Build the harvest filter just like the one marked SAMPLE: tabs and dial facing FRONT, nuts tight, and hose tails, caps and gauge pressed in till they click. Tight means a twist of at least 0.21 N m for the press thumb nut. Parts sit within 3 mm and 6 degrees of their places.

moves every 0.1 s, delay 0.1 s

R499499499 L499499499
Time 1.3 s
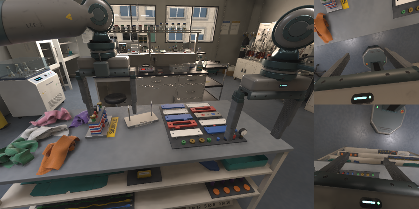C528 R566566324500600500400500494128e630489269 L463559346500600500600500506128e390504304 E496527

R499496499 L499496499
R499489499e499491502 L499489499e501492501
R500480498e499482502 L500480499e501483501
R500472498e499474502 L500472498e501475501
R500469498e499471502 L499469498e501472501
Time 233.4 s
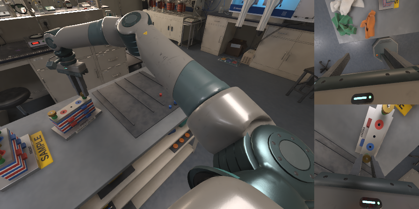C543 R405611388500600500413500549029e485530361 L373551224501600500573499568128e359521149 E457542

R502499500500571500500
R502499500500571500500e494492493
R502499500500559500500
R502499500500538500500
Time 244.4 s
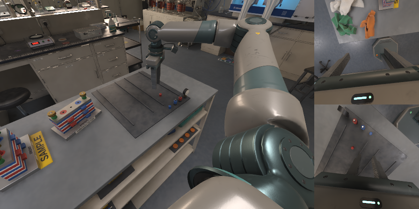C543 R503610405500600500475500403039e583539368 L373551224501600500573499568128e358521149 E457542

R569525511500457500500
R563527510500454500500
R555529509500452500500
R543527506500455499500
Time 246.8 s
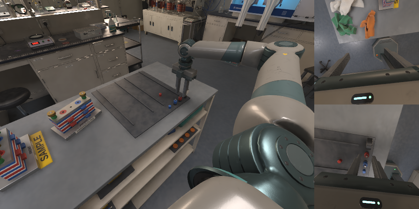C543 R535629410500600500568500427039e601550359 L373550224501600500573500568128e358521149 E457542

R501521499
R501518499
R501512499
hold
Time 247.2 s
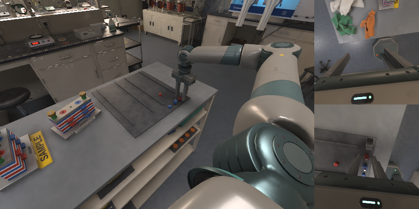C543 R535636410500600500568500427039e601551359 L373550224501600500573500568128e358521149 E457542

hold
R500499499501500500469
hold
hold
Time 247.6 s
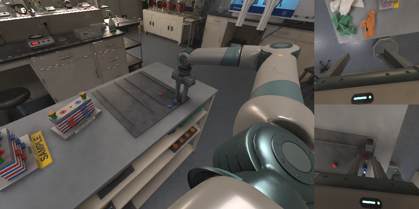C543 R535637410500600500568500427020e601552359 L373550224501600500573500568128e358521149 E457542

hold
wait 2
R500491499
R499481499
R495467497500499500500e498490500
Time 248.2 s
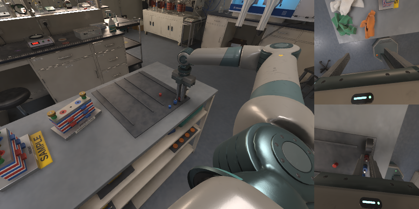C543 R535636410500600501568500427018e601551359 L373550224501600500573500568128e358521149 E457542

R488457494499497500500
R474453490500496500500
R460454485500495500500
R448460481500496500500
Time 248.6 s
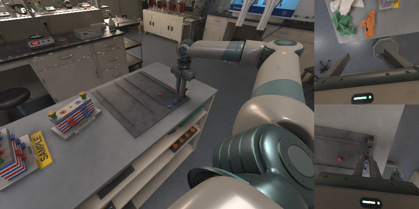C543 R530624409500600500570501429018e599547360 L373551224501600500573500568128e358521149 E457542

R440466479500496500500
R436473477499496500500
R434477476e451475521
R433481475499497500500e448476520
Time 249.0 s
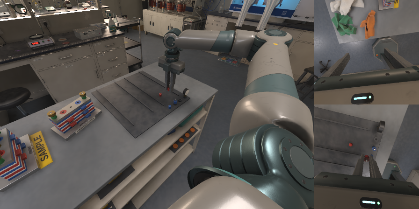C543 R511613402500600501573500432018e586540367 L373551224501600500573500568128e358521149 E457542

R433483475500497500500e445475518
R432485475500497501500e443478516
R432487475500497501500e441480514
R432488475500497501500e437483512
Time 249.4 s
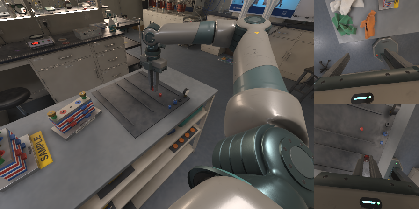C543 R489608395501600500576500434018e569533372 L373551224501600500573500568128e358521149 E457542

R432489475e436483509
R432491475500497500500
R431491475
R431493475500497501500
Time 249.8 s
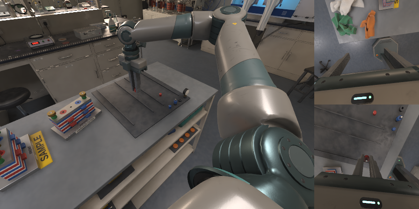C543 R467605387501600500577499437018e548527375 L373551224501600500573500568128e358520149 E457542

R431494475e432492498
R431494475500497501500e432492494
R432495475e431492490
R432496475500497501500
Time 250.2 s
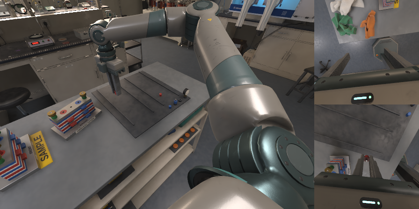C543 R445603380501600500579499439018e526525374 L373551224501600500573500568128e359521149 E457542

R432496475500497501500
R431496476501497501500
R432497476501497501500e430505478
R432498476501497501500e430504473
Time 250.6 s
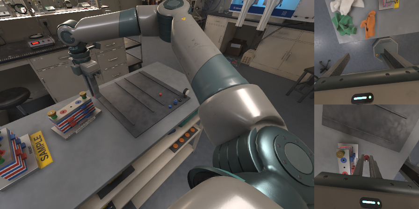C543 R423602372501600500581499441018e505525369 L373551224501600500573500568128e359520149 E457542

R432498476500496501500e431506469
R433498476500496501500
R437499477500495501500
R450499481501495501500
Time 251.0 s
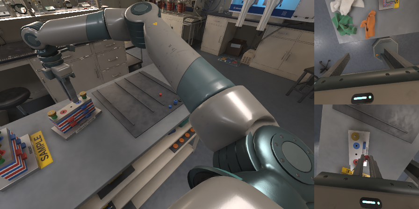C543 R401602365501600499583499445018e483527359 L373551224501600500573500568128e359521149 E457542

R465500487501496501500
R481499493501497501500
hold
hold
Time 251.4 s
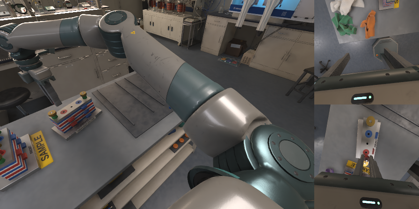C543 R389602361501600500586500449018e474530353 L373551224501600500573499568128e359520149 E457542

hold
hold
hold
hold
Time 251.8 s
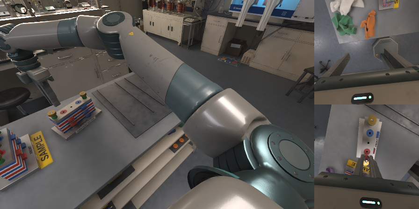C543 R389602361500600500586500449018e474530353 L373551224501600500573499568128e359520149 E457542

hold
R503499501
hold
R503499501
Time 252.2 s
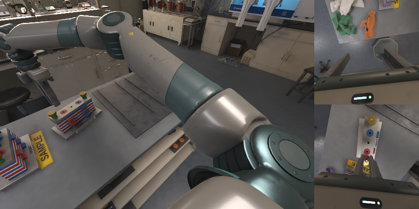C543 R389602361500600500586500449018e474530353 L373551224501600500573499568128e359521149 E457542

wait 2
R503500501
R504502503
R505503504
R505505505
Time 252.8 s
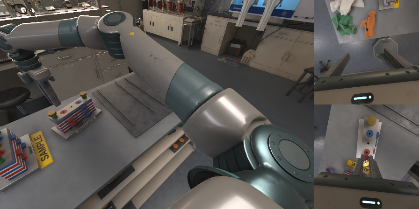C543 R389602361500600500586500449018e475530353 L373551224501600500573499568128e359521149 E457542

R504509503
R503515502e499507500
R502520500
R502522500
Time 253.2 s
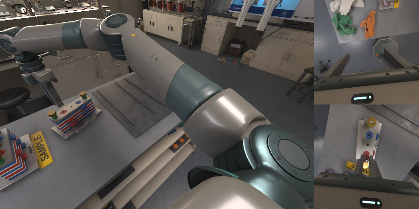C543 R390606363500600500586500449018e475532354 L373551224501600500573499568128e359521149 E457542

R502521499
R502519500
R502518500
R502517499
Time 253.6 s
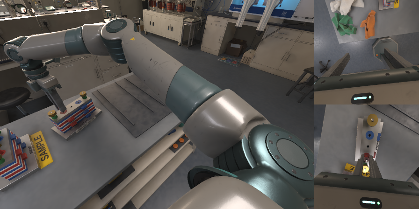C543 R390613363500600500586500449018e475536355 L373551224501600500573499568128e359520149 E457542

R502517500
R502516500
hold
R502516500
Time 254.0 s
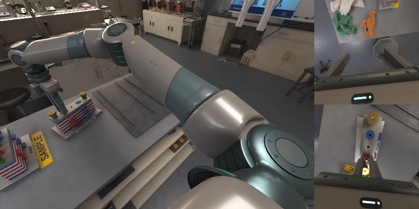C543 R389615363499600501586501449018e474538356 L373551224501600500573499568128e358521150 E457542

hold
hold
R503509500
R503504500
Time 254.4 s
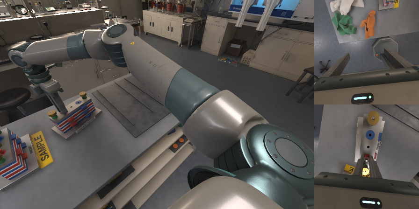C543 R389615363499600501586501449018e474538356 L373551224501600500573499568128e358521150 E457542

R503501500
R503499500
R503498500500500500500
R503497500
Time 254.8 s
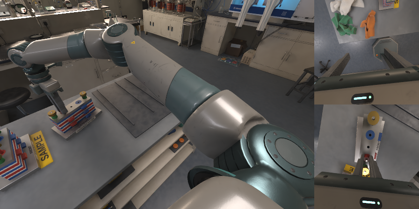C543 R390615363500600500586500449018e475537355 L373551224501600500573499568128e359520149 E457542

hold
hold
R502497500500500500514
hold
hold
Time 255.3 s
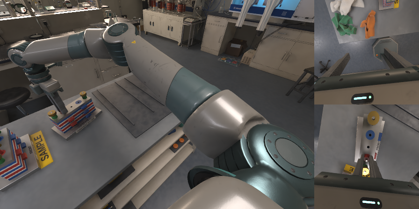C543 R390615362500600500586500449032e475537355 L373551224501600500573499568128e359520149 E457542

hold
R501495500500500500506e496497496
R502487500
R503476500
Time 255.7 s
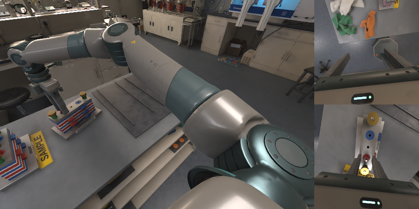C543 R390614362500600500586500449038e475536355 L373551224501600500573499568128e359520149 E457542

R504465500500501500500
R512461502500502500500
R524463506500503500500e519477508
R540470511500504500500
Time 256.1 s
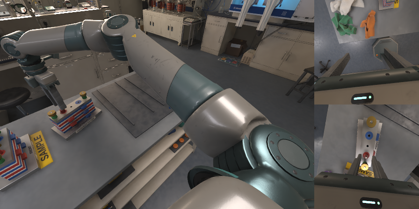C543 R392604363500600501585500448038e478529356 L373551224501600500573499568128e359520149 E457542

R555478516500505500500
R565485519499505500500
R570492520499504500500e563490529
R571496521499504500500e564492526
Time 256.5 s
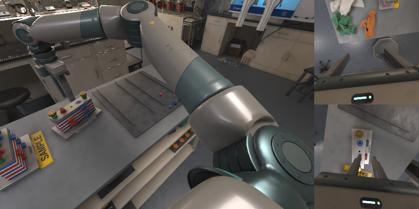C543 R408597368499600501583501444038e497523365 L373551224501600500573499568128e359520149 E457542

R571500520499503499500e564495522
R571502520499503499500e564500520
R571505520500503499500e564503517
R571506521500503499500e565507515
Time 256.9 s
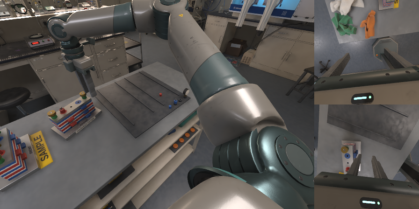C543 R430597374499600500581501441038e518522372 L373551224501600500573499568128e359521149 E457542

R571508520500503499500e565507511
R571509520499503499500e565509508
R570510520499503500500e564511505
R570511520499503500500e563515503
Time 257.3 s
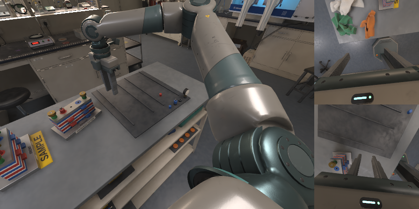C543 R452600381499600501578501438038e540524375 L373551224501600500573499568128e359521149 E457542

R570512520500503499500e563516500
R570513520500503499500e562518497
R569514519e559518494
R569515519500503500500e558519491
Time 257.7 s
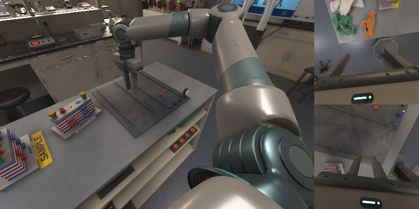C543 R474604387499600500576501435038e561530374 L373551224501600500573499568128e358521149 E457542

R568516519e558520488
R568518519500503500500e556522486
R568520519500503499500e553523484
R567522519500504499500
